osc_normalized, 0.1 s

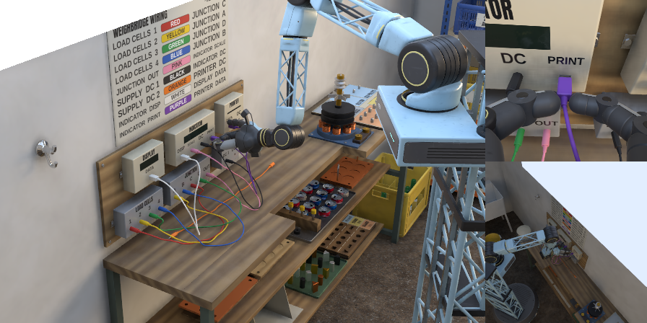R 637 -414 1019, 82 -50 -29, -52 -86 0, 8, tips 0 -18 159, 30 95 176, 0 13 161, -30 94 176. Base. Camera 537 1766 2041, 1 -89 -45, -100 -1 1

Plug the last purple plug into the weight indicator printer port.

[0.007, -0.007, 0.002, 0.000, 0.000, 0.000, 1.00, 0.000, 0.000, 0.000, 0.000, 0.000, 0.000, 0.000, 0.000, 0.000, 0.000, 0.000, 0.000, 0.000, 0.000, 0.000]
